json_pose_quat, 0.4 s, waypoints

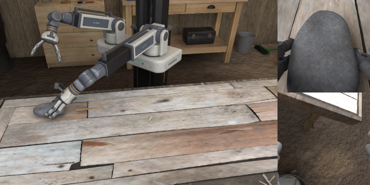R 605 -199 151, 61 25 -75, 74 -53 42, 126, tips 0 -75 146, 12 74 147, -12 74 147. L 803 75 23, 61 -51 -61, -69 -72 -7, 79, tips 0 48 145, 12 -49 147, -12 -48 147. Camera 1310 988 746, -67 -50 -55, -60 80 0
{"right": {"position": [0.605, -0.199, 0.151], "rotation": [0.052, 0.802, 0.482, 0.348], "gripper": 0.126, "thumb": [0.000, -0.075, 0.146], "index": [0.012, 0.074, 0.147], "middle": [-0.012, 0.074, 0.147]}, "left": {"position": [0.803, 0.075, 0.023], "rotation": [0.132, 0.828, -0.347, 0.421], "gripper": 0.079, "thumb": [0.000, 0.048, 0.145], "index": [0.012, -0.049, 0.147], "middle": [-0.012, -0.048, 0.147]}}

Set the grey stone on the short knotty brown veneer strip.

{"left": {"position": [0.803, 0.075, 0.021], "rotation": [0.132, 0.828, -0.347, 0.420], "gripper": 0.086, "thumb": [0.000, 0.052, 0.145], "index": [0.012, -0.054, 0.147], "middle": [-0.012, -0.052, 0.147]}}
